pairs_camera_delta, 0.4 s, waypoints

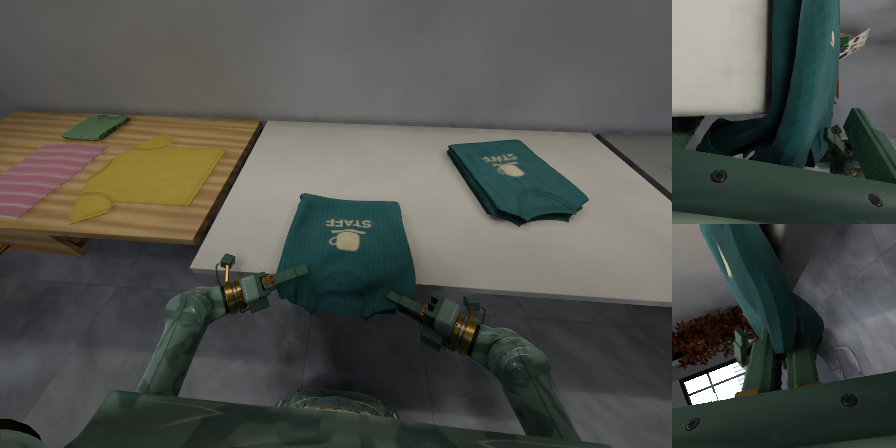R 124 163 484, -77 -26 59, 23 74 63, 6. L -94 121 528, 86 -21 47, 37 -38 -85, 105. Base. Camera 488, 0 -62 -78

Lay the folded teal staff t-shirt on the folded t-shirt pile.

R: position x=+0 y=+0 z=+0 grip=+1 | L: position x=+16 y=+12 z=-14 rotation rx=-4.2 ry=+0.7 rz=-1.8 grip=-5 | base forward=+0 left=+0 turn_left=+0.0
